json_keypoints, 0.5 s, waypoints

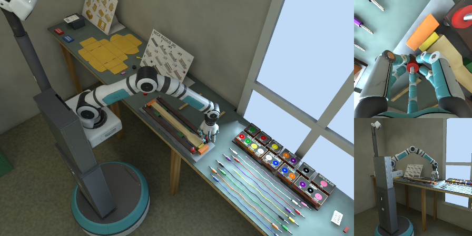R 542 -426 67, 0 -1 -100, 24 97 -1, 33, tips 0 -26 145, 24 -8 145, 14 18 145, -14 19 145, -24 -8 145. Base. Camera -278 -961 1446, 45 43 -78, 73 -69 3
{"arm": {"points": [542.2, -425.8, 187.3, 535.7, -451.9, 67.4, 548.3, -400.9, 67.1], "thumb": [0.0, -25.8, 145.4], "index": [24.0, -8.2, 145.3], "middle": [13.9, 18.4, 145.1], "ring": [-14.3, 19.2, 145.1], "little": [-23.9, -8.4, 145.0]}, "base": [0.0, 0.0, 0.000]}

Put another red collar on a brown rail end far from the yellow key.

{"arm": {"points": [544.2, -402.1, 249.2, 536.8, -431.1, 129.3, 551.3, -374.4, 129.0], "thumb": [0.0, -27.0, 146.4], "index": [25.8, -8.8, 146.4], "middle": [16.3, 21.8, 146.2], "ring": [-16.3, 22.2, 146.1], "little": [-26.1, -8.4, 146.1]}, "base": [0.0, -0.2, 0.000]}
